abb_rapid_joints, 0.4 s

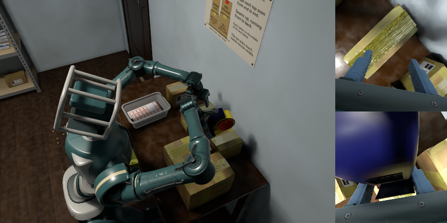R joints 121 25 -105 101 -92 83 -89, 510 -91 974, 46 -12 -88, -28 -96 -1, 58. L joints 108 22 -100 76 -90 84 89, 591 113 942, 31 7 -95, 56 -82 12, 66. Torso joints 261. Base. Camera 43 -683 1895, 28 63 -73, 91 -42 -2
T_ROB_R: MoveAbsJ [120.8,25.2,-105.1,101.5,-91.6,82.7,-89.0], vmax, fine, tool0;
T_ROB_R: g_MoveTo 57.6;
T_ROB_L: MoveAbsJ [108.4,21.8,-99.9,76.0,-89.6,83.8,88.7], vmax, fine, tool0;
T_ROB_L: g_MoveTo 65.9;
Set_torso [260.9];
Set_base [0.0,0.0,0.0];

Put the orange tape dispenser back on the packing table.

T_ROB_R: MoveAbsJ [112.2,36.1,-94.5,106.3,-85.4,63.7,-106.0], vmax, fine, tool0;
T_ROB_R: g_MoveTo 47.8;
T_ROB_L: MoveAbsJ [112.3,29.4,-87.7,85.3,-81.2,75.1,71.4], vmax, fine, tool0;
T_ROB_L: g_MoveTo 57.9;
Set_base [0.1,0.0,0.0];
